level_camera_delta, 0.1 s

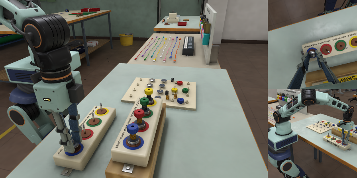R -175 348 394, 0 100 0, 26 0 96, 27. Base. Camera 1277, -2 46 89, 100 3 0

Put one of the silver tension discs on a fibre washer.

R500504500500500500496 B500500500
